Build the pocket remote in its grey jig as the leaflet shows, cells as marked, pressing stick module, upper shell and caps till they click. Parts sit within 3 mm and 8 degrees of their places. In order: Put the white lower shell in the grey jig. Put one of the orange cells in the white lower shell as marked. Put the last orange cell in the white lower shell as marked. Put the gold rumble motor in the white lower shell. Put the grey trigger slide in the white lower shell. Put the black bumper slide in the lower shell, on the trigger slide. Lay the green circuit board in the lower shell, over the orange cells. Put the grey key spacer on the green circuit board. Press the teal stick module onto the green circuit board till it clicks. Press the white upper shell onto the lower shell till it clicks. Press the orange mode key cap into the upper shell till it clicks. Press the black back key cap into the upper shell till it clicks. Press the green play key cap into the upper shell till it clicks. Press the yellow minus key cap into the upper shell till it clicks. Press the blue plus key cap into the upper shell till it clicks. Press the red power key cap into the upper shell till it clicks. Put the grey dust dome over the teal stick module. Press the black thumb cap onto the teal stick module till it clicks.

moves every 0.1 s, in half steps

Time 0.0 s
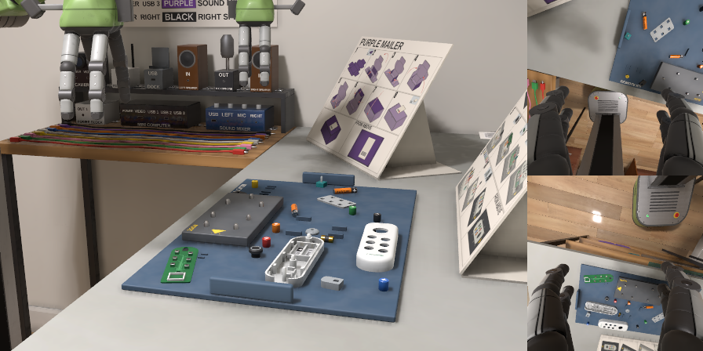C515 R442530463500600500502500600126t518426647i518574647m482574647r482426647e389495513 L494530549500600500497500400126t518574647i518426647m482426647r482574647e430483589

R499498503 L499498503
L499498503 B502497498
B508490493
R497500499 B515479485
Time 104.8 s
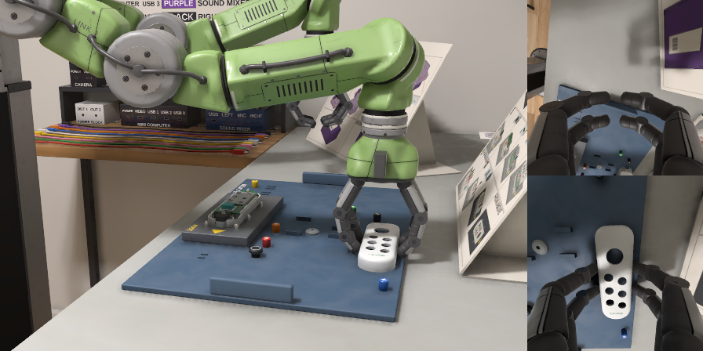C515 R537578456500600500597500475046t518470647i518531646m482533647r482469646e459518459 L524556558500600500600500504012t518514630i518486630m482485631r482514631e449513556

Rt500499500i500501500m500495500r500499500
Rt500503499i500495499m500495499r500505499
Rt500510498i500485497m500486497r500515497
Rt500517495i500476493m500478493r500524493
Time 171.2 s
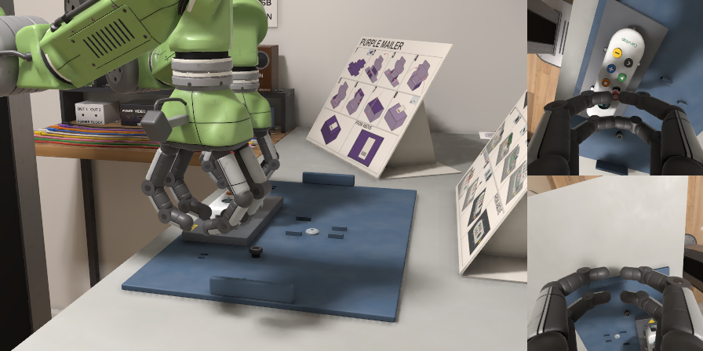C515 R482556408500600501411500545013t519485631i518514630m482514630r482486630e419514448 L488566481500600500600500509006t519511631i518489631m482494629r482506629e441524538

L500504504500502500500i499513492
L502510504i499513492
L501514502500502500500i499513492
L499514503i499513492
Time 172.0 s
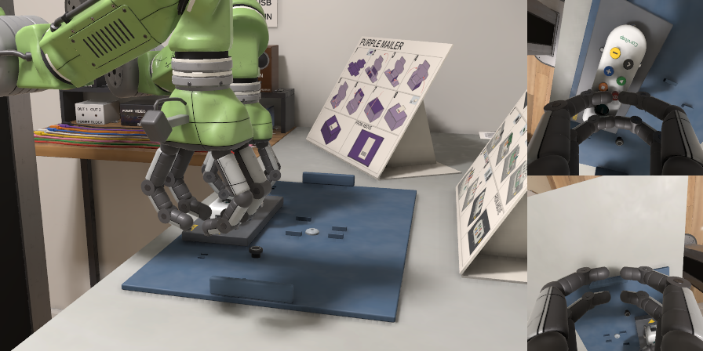C515 R482556408500600501411500545013t519485631i518514630m482514630r482486630e419514448 L489570481500600500600500507006t519511631i518489631m482494629r482506629e441526538

L497516504i499513493
L498518501i499513493
Lt500492496i499513494
L497514504
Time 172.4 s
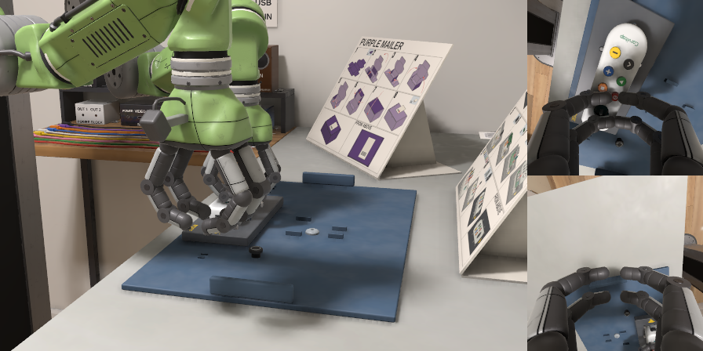C515 R482556408500600500411500545013t519485631i518514630m482514630r482486630e419514448 L489571481500600500600500507006t519511630i518488630m482494629r482506629e441526538

L497506504
L497498504
L497492504
L497488504
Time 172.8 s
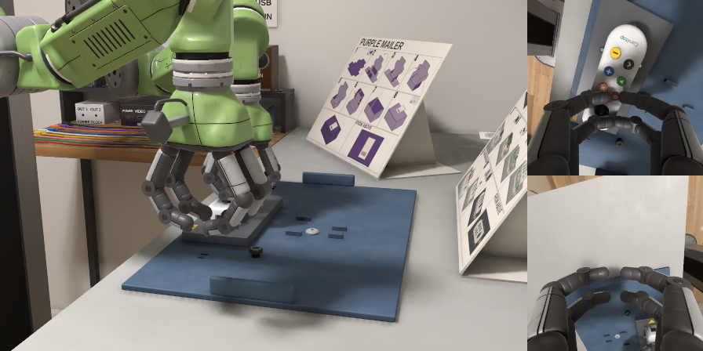C515 R482556408500600501411500545013t519485631i518514630m482514630r482486630e419514448 L489570481500600500600500507006t519511631i518489631m482494629r482506629e441526538

Lt499491494i500513492
hold
hold
hold
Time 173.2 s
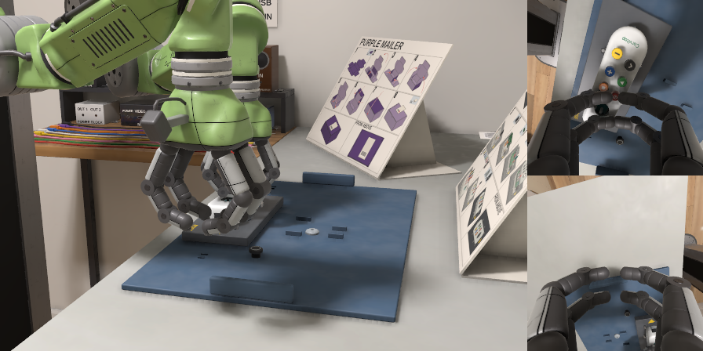C515 R482556408500600501411500545013t519485631i518514630m482514630r482486630e419514448 L489569481500600500600500507006t518511631i518489632m482494629r482506629e440526538

L500504500t500493496i500511494m500507496r500493496
L500510500t500498499i500504498m500503499r500498499
L499504503t500501500i500499500m500499500r500501500
L497494504t500501500i500498500
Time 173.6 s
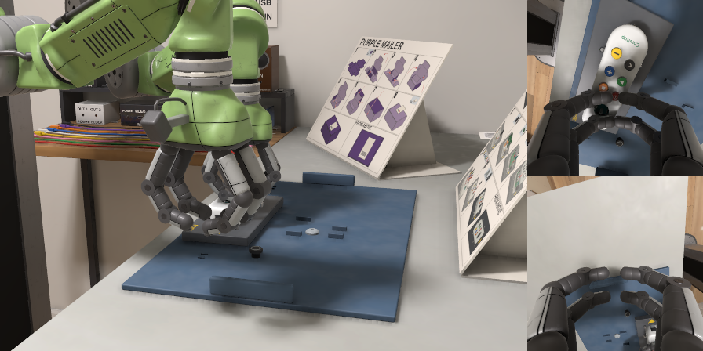C515 R482556408500600501411500545013t519485631i518514630m482514630r482486630e419514448 L489570481500600500600500507006t518511631i518489631m482494630r482507629e440526538

L498488501t500502500i500497500m500498500r500502500
L502482499t500503500i500497500m500498500r500502500
L517480494500508500500t500503499m500494500r500506500
L537484485500516500500m500494501r500506501
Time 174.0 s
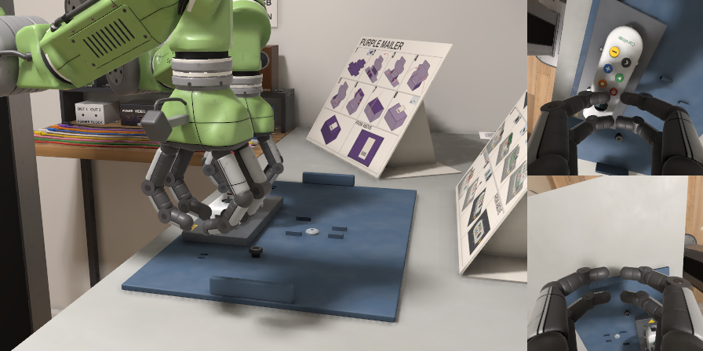C515 R482556408500600501411500545013t519485631i518514630m482514630r482486630e419514448 L490567481500600500600500505012t518514631i518486631m482491630r482510629e442524537

L559500475500524500500
L572516471499528498500i500500499
L576528469499530498500
L572532471499528498500m500499500
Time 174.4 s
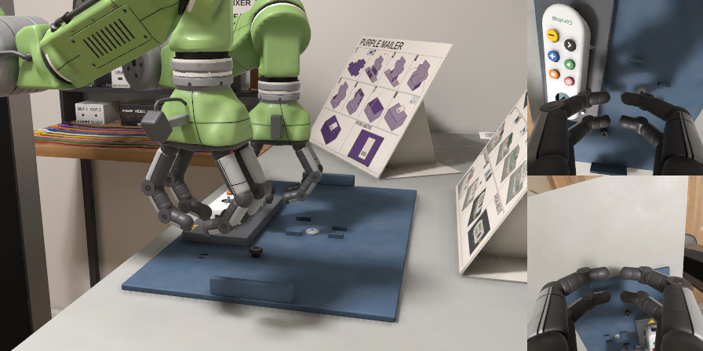C515 R482556408500600500411500545013t519485631i518514630m482514630r482486630e419514448 L505570474500600501599501485013t518515630i518486631m482486631r482514630e452521528

L553528477497522499500
L535522486497516499500
L517514494
L506508499
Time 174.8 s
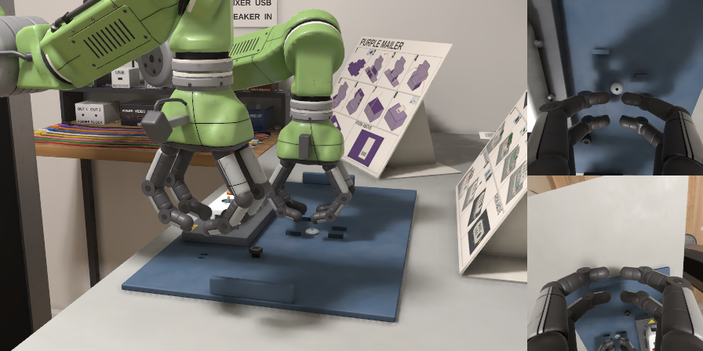C515 R482556408500600501411500545013t519485631i518514630m482514630r482486630e419514448 L514575470499600501596501473013t518515630i518486630m482486631r482514630e459520524

hold
L499500503499502498500
hold
hold
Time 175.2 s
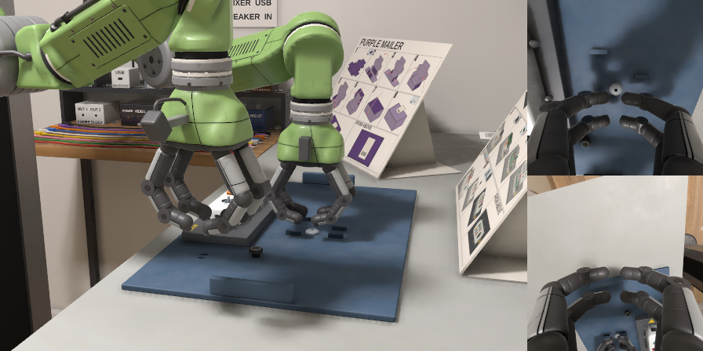C515 R482556408500600501411500545013t519485631i518514630m482514630r482486630e419514448 L514576470500600500596500472013t518515630i518486630m482486631r482514630e459520524

hold
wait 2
L498506501t500505500i500494500m500494500r500506500
L498512501500498500500
L498514501
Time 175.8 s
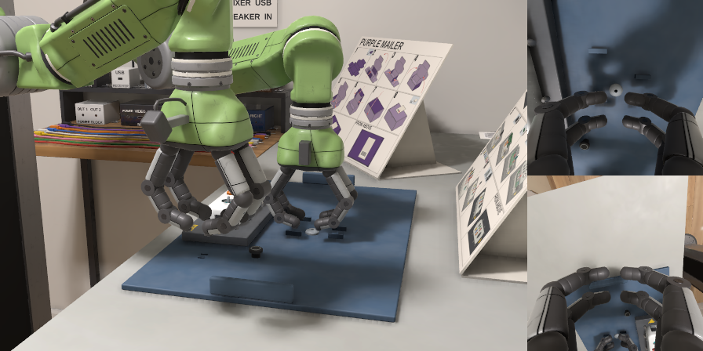C515 R482556408500600501411500545013t519485631i518514630m482514630r482486630e419514448 L514578470500600500596500473022t518519630i518481630m482481631r482519630e459520524

L498516501
L499520503
L499520503
L499514503
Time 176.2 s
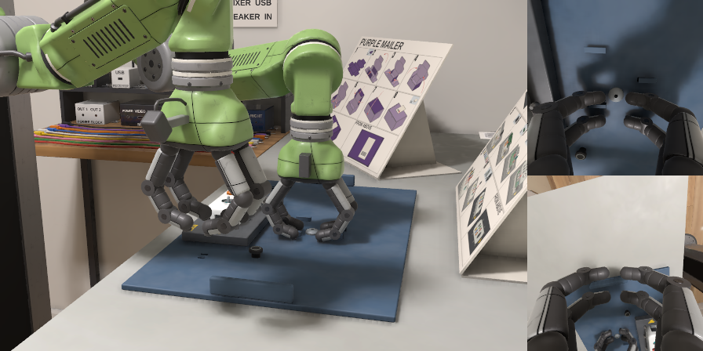C515 R482556408500600501411500545013t519485631i518514630m482514630r482486630e419514448 L514582470500600500596500473024t518520630i518480631m482480631r482520630e459522524

L498506501
hold
L499502503
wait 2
Lt501494500i500505500m500505500r500495500
hold
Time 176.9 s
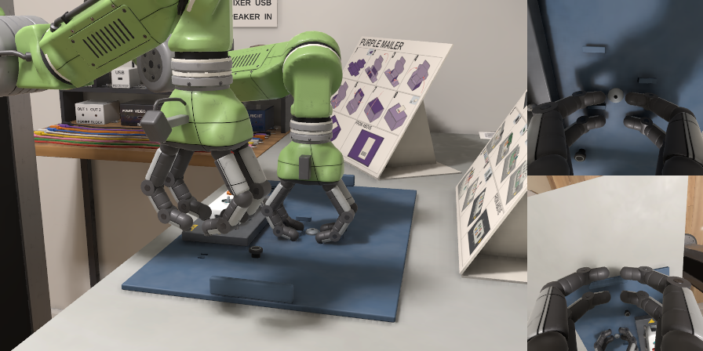C515 R482556408500600501411500545013t519485631i518514630m482514630r482486630e419514448 L514582470500600500596500473024t518520630i518480630m482480630r482520630e459522524

L499500503
Lt500498500i500505500m500505500r500495500
Lt500503500i500499500m500505500
Lt500502500i500501500m500502500r500498500
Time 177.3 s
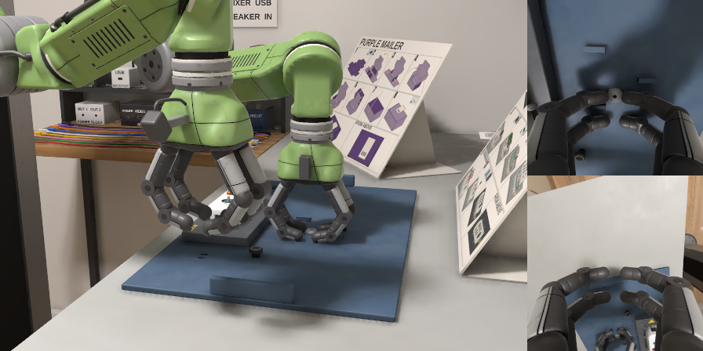C515 R482556408500600501411500545013t519485631i518514630m482514630r482486630e419514448 L514582470500600500596500473015t519515630i518484631m482486630r482514630e459522524

Lt500499499i500503499m500501499r500499499
Lt500496499i500507498m500504498r500496498
Li500506498
Lt500496499
